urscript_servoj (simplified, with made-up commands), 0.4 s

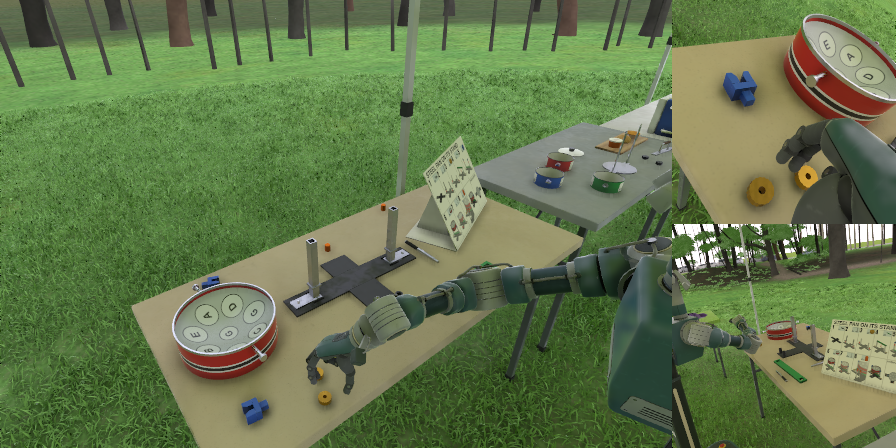R joints 61 -3 -66 79 27 -81 64, 578 218 61, -3 17 -99, 99 14 -1, 60, tips 15 9 124, 24 84 125, 6 84 125, -10 40 66, -21 39 60. Torso joints 612. Base. Camera 246 694 822, 47 -71 -52, -84 -54 -1
servoj([1.0587, -0.0493, -1.1478, 1.3797, 0.4628, -1.4082, 1.1139])
rq_move(95)
set_thumb([0.015, 0.009, 0.124])
set_index([0.024, 0.084, 0.125])
set_middle([0.006, 0.084, 0.125])
set_ring([-0.010, 0.040, 0.066])
set_little([-0.021, 0.039, 0.060])
set_torso([0.612])
set_base([0.000, 0.000, 0.0000])

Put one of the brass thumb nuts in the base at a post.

servoj([1.0834, -0.0557, -1.2301, 1.3010, 0.4927, -1.3134, 1.1543])
rq_move(125)
set_thumb([0.015, 0.014, 0.124])
set_index([0.024, 0.078, 0.125])
set_middle([0.006, 0.078, 0.125])
set_torso([0.613])
